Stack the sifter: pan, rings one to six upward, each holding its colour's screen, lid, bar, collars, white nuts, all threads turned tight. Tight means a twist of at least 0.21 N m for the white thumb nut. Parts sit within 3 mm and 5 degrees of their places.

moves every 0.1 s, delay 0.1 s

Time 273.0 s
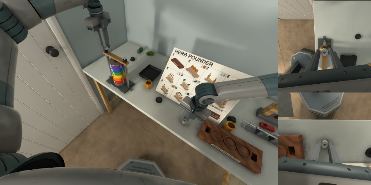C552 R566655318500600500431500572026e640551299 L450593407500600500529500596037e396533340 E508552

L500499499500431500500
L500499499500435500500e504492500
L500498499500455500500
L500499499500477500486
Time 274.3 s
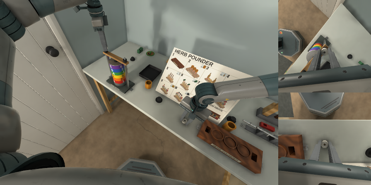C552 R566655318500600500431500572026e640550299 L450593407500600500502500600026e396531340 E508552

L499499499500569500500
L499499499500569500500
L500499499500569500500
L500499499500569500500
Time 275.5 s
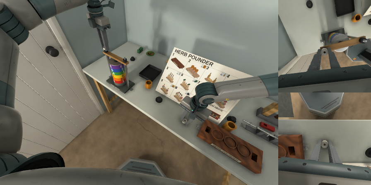C552 R566655318500600500431500572026e640550299 L450593407500600500554500416026e396535341 E508552

L500499499500569500500
L500499499500569500500
L500499499500569500500e503502502
L500499499500569500500
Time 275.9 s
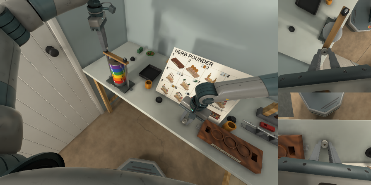C552 R566655318500600500431500572026e640550299 L450593407500600500473500404026e396536341 E508552

L500499499500569500500
L500499499500569500500
L500499499500570500500
L500499499500570500500
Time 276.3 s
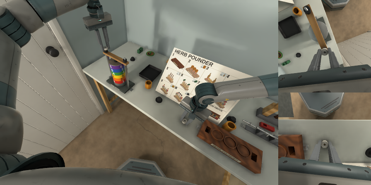C552 R566655318500600500431500572026e640551299 L450594407500600500410500456026e396537341 E508552

L500499499500569501500
L500499499500568501500
L500499499500552501500e505499502
L500499499500530500500
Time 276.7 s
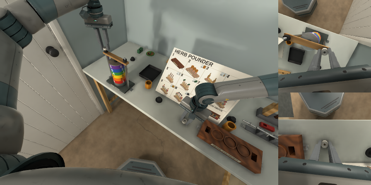C552 R566655318500600500431500572026e640551299 L450594407500600500407500538026e396538341 E508552

hold
hold
hold
L500499499500500500511
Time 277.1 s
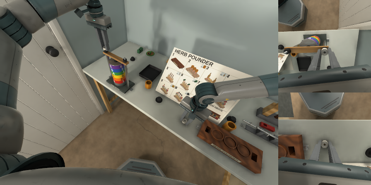C552 R566655318500600500431500572026e640550299 L450593407500600500415500553026e396537341 E508552

hold
L500499499500499500500
L499499498500483500500
L499499498500460500500
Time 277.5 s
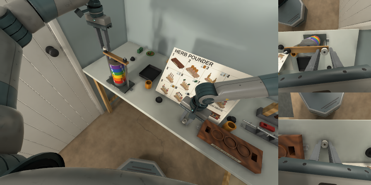C552 R566655318500600500431500572026e640550299 L450593407500600500414500552037e396537341 E508552

L500499498500441500500
L500499499501433500500
L500499499501431500500
L500499499500431500500
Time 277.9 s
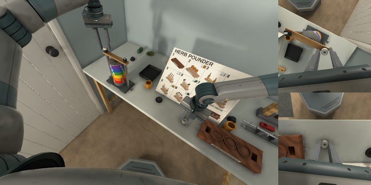C552 R566655318500600500431500572026e640550299 L450593407500600500401500485037e396537341 E508552

L500499498500431499500e503495501
L500499499500431500500
L500498499500431500500
L500499498500431500500
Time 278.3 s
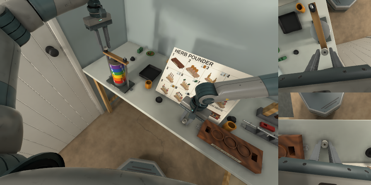C552 R566655318500600500431500572026e640550299 L450593407500600500446500416037e396535341 E508552

L500499498501431500500
L499499499501431500500
L500499499501431500500
L500499499500431499500
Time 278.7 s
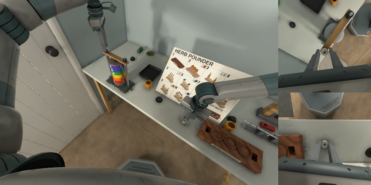C552 R566655318500600500431500572026e640550299 L450593407500600500527500404037e396535341 E508552

L500499499500430500500
L500499499500430500500
L500499499500431500500e504494501
L500499499501431500500
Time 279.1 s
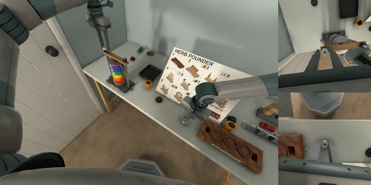C552 R566655318500600500431500572026e640550299 L450593407500600500590500457037e396534341 E508552

L500498498501431500500
L500499498500431500500
L500499499500431500500
L500499499500431500500
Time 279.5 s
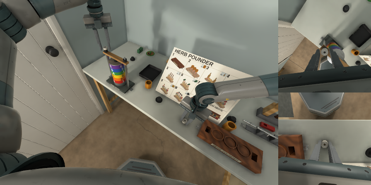C552 R566655318500600500431500572026e640550299 L450593407500600500592500540037e396532340 E508552

L500499499500431500500
L500498498500431500500
L500498498500431500500
L500499498500431500500
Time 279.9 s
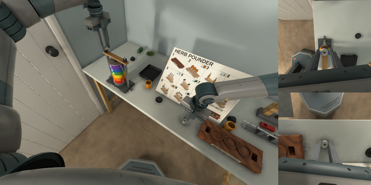C552 R566655318500600500431500572026e640550299 L450593407500600500531500595037e396531340 E508552

L500499499500431500500e504495501
L500500499500441500500e505489500
L500499499500463500500
L500499498500484500486
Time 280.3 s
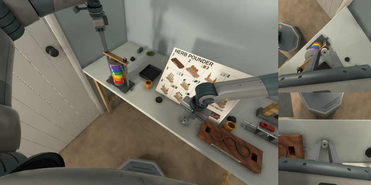C552 R566655318500600500431500572026e640550299 L450593407500600500455500589037e397528340 E508552

hold
hold
hold
hold
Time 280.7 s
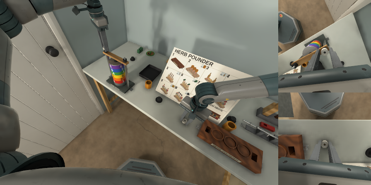C552 R566655318500600500431500572026e640550299 L450593407500600500448500586037e397528340 E508552

hold
L500498499500511500500
L500499499500533500500
L500499499500554500495
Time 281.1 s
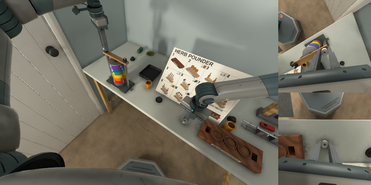C552 R566655318500600500431500572026e640550299 L450593407500600500455500589027e397528340 E508552

L500499499501565500500
L500499499500568500500
L500499499500569500500
L500499499500569500500
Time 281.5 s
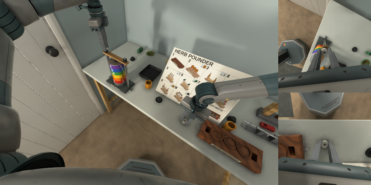C552 R566655318500600500431500572026e640550299 L450593407500600500530500595027e396531340 E508552

L500499499500569500500
L500499499500569500500e503503502
L500499499500570500500
L500499499500570500500
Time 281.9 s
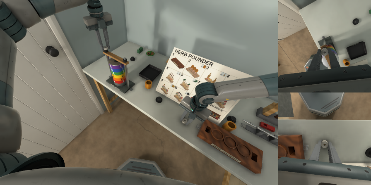C552 R566655318500600500431500572026e640550299 L450594407500600500591500540027e396532340 E508552

L500499499500569500500
L500499499500569500500
L500499499500569500500
L500499499500569500500
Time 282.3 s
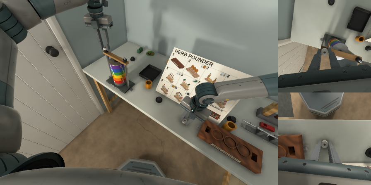C552 R566655318500600500431500572026e640550299 L450594407500600500591500458027e396534341 E508552

L500499499500569500500e503503502
L500499499500569500500
L500499499500569500500
L500499499500569500500
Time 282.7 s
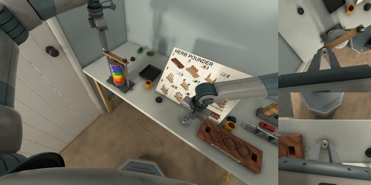C552 R566655318500600500431500572026e640551299 L450594407500600500528500404027e396535341 E508552

L500499499500569500500
L500499499500569500500
L500499499500569500500e504501502
L500499499500570501500
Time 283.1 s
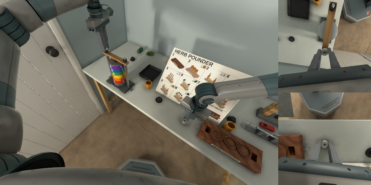C552 R566655318500600500431500572026e640551299 L450594407500600500447500415027e396536341 E508552

L500499499500570501500
L500499499500569501500
L500499499500569500500
L500499499500569500500
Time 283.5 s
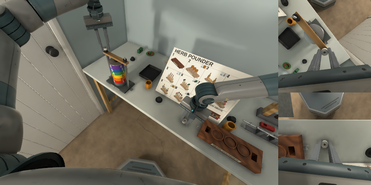C552 R566655318500600500431500572026e640550299 L450594407500600500401500484027e396537341 E508552

L500499499500564500500
L500499499500543500500
L500498499500521500500
hold
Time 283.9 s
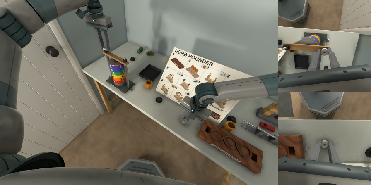C552 R566655318500600500431500572026e640550299 L450594407500600500413500550027e396538341 E508552

hold
hold
L500498499500500500510
hold
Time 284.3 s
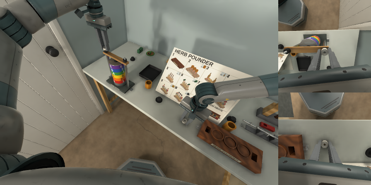C552 R566655318500600500431500572026e640550299 L450594407500600500414500552027e396538341 E508552

hold
hold
L499500498500495500500
L499500499500474500500
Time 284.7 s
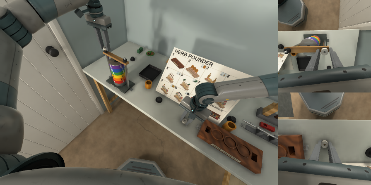C552 R566655318500600500431500572026e640550299 L450593407500600500414500551037e396538341 E508552

L499500499500452500500e503497501
L500499499500437500500
L500498498500432500500
L500498498500431500500
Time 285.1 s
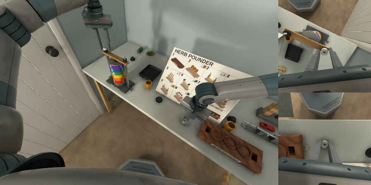C552 R566655318500600500431500572026e640550299 L450593407500600500401500487037e396536341 E508552

L500499498500431500500
L500499499500431500500
L500499499500431500500
L500499499500431500500e503497501
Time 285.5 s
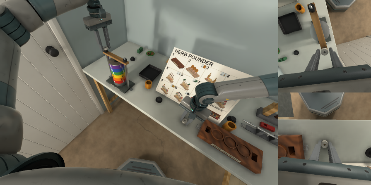C552 R566655318500600500431500572026e640550299 L450593407500600500445500417037e396536341 E508552

L500499499500431500500
L500499499500431500500
L500499499501431500500
L500499499501431500500
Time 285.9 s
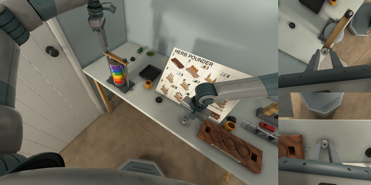C552 R566655318500600500431500572026e640551299 L450594407500600500526500403037e396535341 E508552

L500499498500431500500e503497501
L500499498500431500500
L500498499500431500500
L500498499500431500500
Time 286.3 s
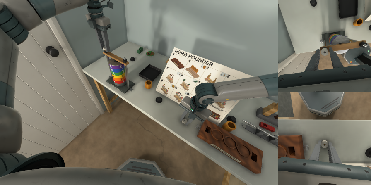C552 R566655318500600500431500572026e640551299 L450594407500600500589500455037e396534341 E508552

L500499499500431500500
L500499498500431500500e503495500
L500499498500431500500
L500499499501431500500
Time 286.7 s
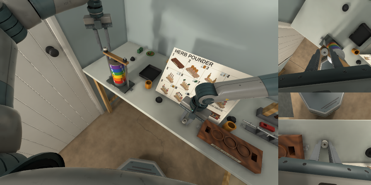C552 R566655318500600500431500572026e640550299 L450594407500600500593500538037e396532340 E508552

L500499499500431500500
L500499499500431500500
L500499499500431500500
L500499499500431500500
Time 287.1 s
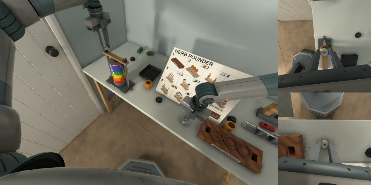C552 R566655318500600500431500572026e640550299 L450594407500600500533500594037e396531340 E508552

L500499498500431500500e504494501
L500499498500433500500
L499498498500450500500
L500499499500473500485
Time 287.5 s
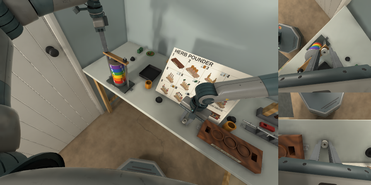C552 R566655318500600500431500572026e640551299 L450594407500600500456500590037e396529340 E508552

hold
L500499499
hold
L500499499500502500500
L500499499500519500493
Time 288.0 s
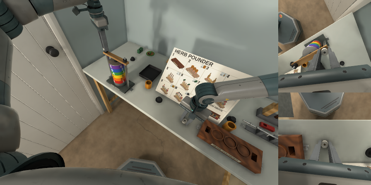C552 R566655318500600500431500572026e640551299 L450594407500600500449500586027e396529340 E508552

L500499499500542500504
L500499499500560500500
L500499499500567500500
L500499499500569500500
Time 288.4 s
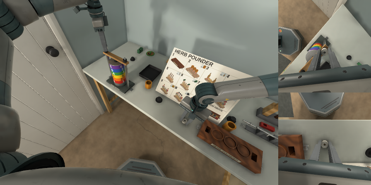C552 R566655318500600500431500572026e640551299 L450594407500600500498500600027e396530340 E508552

L500499499500569500500
L500499499500569500500e503504502
L500499499500569500500
L500499499500569500500
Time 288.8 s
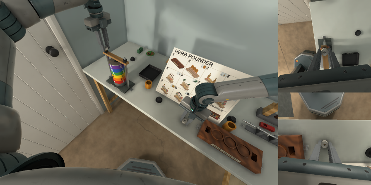C552 R566655318500600500431500572026e640550299 L450594407500600500573500568027e396532340 E508552

L500499499500569500500
L500499499500569500500
L500499499500569500500
L500499499500569500500
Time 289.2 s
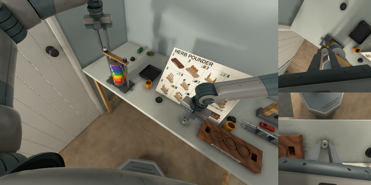C552 R566655318500600500431500572026e640551299 L450594407500600500599500490027e396534341 E508552

L500499499500569500500e504502502
L500499499500569500500
L500499499500569500500
L499500498500567500500
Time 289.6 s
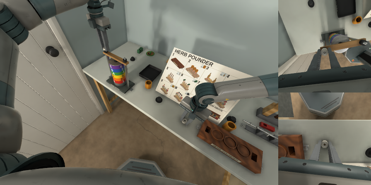C552 R566655318500600500431500572026e640550299 L450594407500600500559500419028e396534341 E508552

R500499499 L499500498500554500500
L498500498500539500500
L499499499500529500500
L500499499500492500500
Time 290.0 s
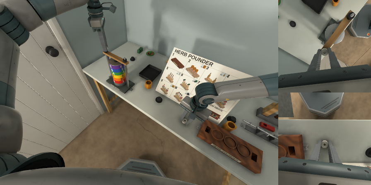C552 R566655318500600500431500572026e640550299 L450594407500600500501500400028e396535341 E508552

hold
hold
hold
hold
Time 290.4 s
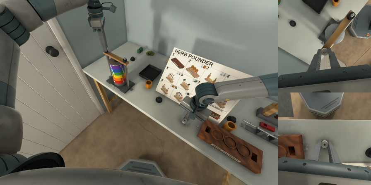C552 R566655318500600500431500572026e640550299 L450594407500600500511500401027e396535341 E508552

L500499499500500500490
hold
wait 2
L500499499500501500500
L500499499500504500500
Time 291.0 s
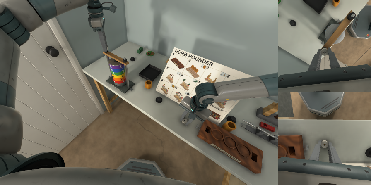C552 R566655318500600500431500572026e640550299 L450594407500600500512500401026e396535341 E508552

L500499499500507500500
L500499499500509500500
L500499499500509500500
hold
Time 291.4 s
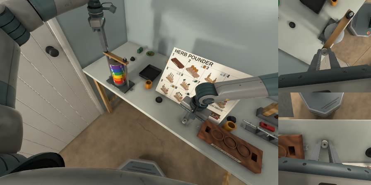C552 R566655318500600500431500572026e640550299 L450594407500600500504500400027e396536341 E508552

hold
hold
L500499499501501500514
hold
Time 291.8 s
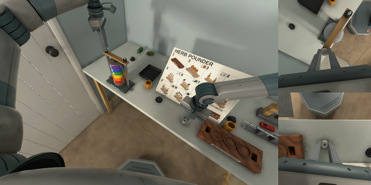C552 R566655318500600500431500572026e640550299 L450594407500600500502500400037e396536341 E508552

hold
hold
R500498499 L500498498
R500488499 L500488498
R500473499 L499477499
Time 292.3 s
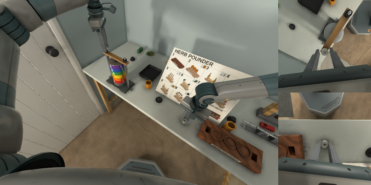C552 R566655318500600500431500572026e640550298 L450594407500600500501500400041e396535341 E508552

R500456499 L489475508
R499444498e504463492 L475484520
R497438500500499500500e500459493 L465499529
R493436504500498500500e497459495 L463510531
